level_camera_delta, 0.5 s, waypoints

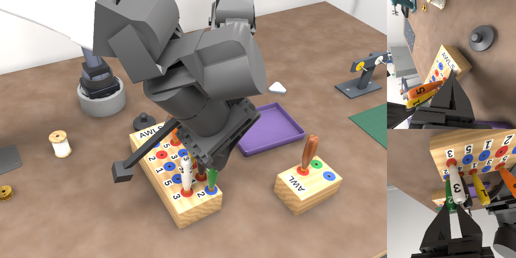R 34 393 346, 49 81 32, -51 -3 86, 17. L -46 450 492, -49 68 -55, 40 73 56, 0. Camera 504, 0 69 73, 100 0 0

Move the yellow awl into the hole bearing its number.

R500500500500500500515 L500500500500500500500
